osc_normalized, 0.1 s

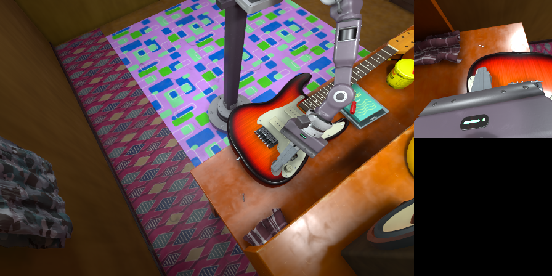R 680 -274 64, 15 -61 -78, -97 -25 0, 0. Camera 796 -532 695, -43 16 -89, 46 89 -6

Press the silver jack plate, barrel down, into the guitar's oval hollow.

[0.002, 0.004, 0.008, 0.000, 0.000, 0.000, 1.00]
